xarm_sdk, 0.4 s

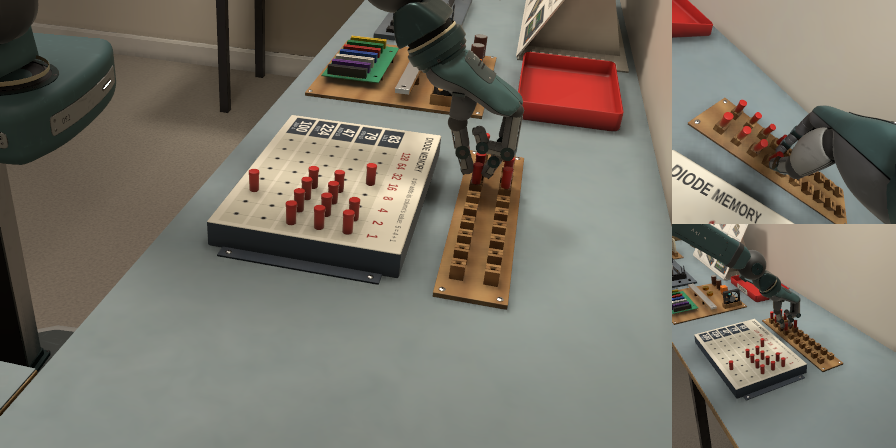R 690 -90 46, 0 0 -100, 99 -17 0, 1, tips 15 35 125, 16 58 126, 6 44 74. Camera 631 -936 447, -11 86 -51, 99 15 4
arm.set_servo_cartesian([690.5, -89.7, 45.7, -179.9, -0.1, 80.5])
arm.set_gripper_position(7)
arm.move_thumb(15.0, 35.2, 124.8)
arm.move_index(15.6, 58.3, 126.4)
arm.move_middle(6.5, 43.7, 74.3)

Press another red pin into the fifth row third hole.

arm.set_servo_cartesian([690.7, -89.7, 55.4, -179.9, -0.1, 80.5])
arm.set_gripper_position(0)
arm.move_thumb(17.0, 51.2, 118.4)
arm.move_index(18.9, 42.2, 119.6)
arm.move_middle(6.5, 43.8, 70.3)
